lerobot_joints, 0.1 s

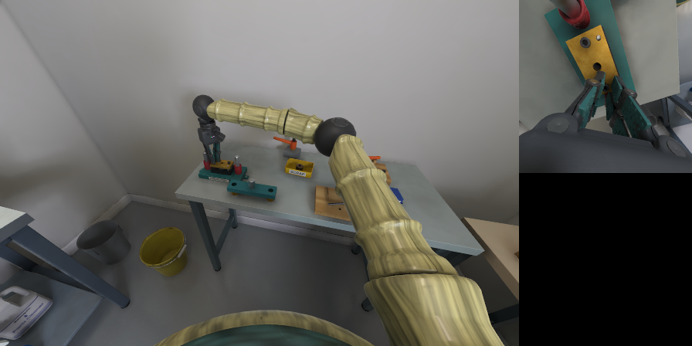R joints 99 11 89 74 98 92 -149, 831 131 942, 0 0 -100, -53 85 0, 14. Torso joints 523. Camera 136 -9 1384, 78 -8 -62, -10 -99 0
{"j1.pos": 98.6, "j2.pos": 10.5, "j3.pos": 88.5, "j4.pos": 73.5, "j5.pos": 98.3, "j6.pos": 92.5, "j7.pos": -149.1, "grip.pos": 13, "t1.pos": 523.3}

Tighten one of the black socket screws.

{"j1.pos": 98.7, "j2.pos": 10.5, "j3.pos": 88.5, "j4.pos": 73.7, "j5.pos": 98.1, "j6.pos": 92.3, "j7.pos": -148.9, "grip.pos": 7, "t1.pos": 523.3}
